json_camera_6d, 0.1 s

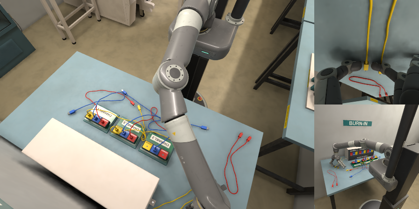R 231 378 746, 26 32 91, -44 -80 41, 23, tips 0 -24 158, 30 125 157, 0 22 160, -30 125 157. Base. Camera 839, 1 -49 -87
{"arm": {"position": [0.231, 0.378, 0.746], "rotation": [-0.857, 0.510, 0.068, -0.442, -0.797, 0.412], "gripper": 0.023, "thumb": [0.000, -0.024, 0.158], "index": [0.030, 0.125, 0.157], "middle": [0.000, 0.022, 0.160], "ring": [-0.030, 0.125, 0.157]}, "base": [0.000, 0.000, 0.000]}

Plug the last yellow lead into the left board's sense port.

{"arm": {"position": [0.233, 0.378, 0.749], "rotation": [-0.856, 0.512, 0.065, -0.441, -0.791, 0.424], "gripper": 0.023, "thumb": [0.000, -0.024, 0.158], "index": [0.030, 0.126, 0.156], "middle": [0.000, 0.022, 0.160], "ring": [-0.030, 0.125, 0.157]}, "base": [0.000, 0.000, 0.000]}
